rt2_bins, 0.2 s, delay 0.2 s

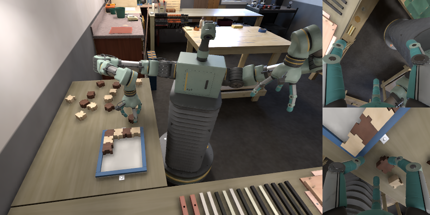R 356 -324 76, -1 0 -100, -81 -58 1, 62, tips 0 -39 147, 34 20 147, -33 20 146. L 317 310 291, 0 0 -100, 0 -100 0, 142, tips 0 82 147, 71 -41 147, -71 -41 147. Base. Camera 982 -50 703, -75 -14 -64, -21 98 3

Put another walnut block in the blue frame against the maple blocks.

0 119 123 122 128 127 82 145 128 128 128 128 128 128 128 128 128 128 128 128 128 128 128 0 128 128 128 128 128 128 128 128 128 128 128 128
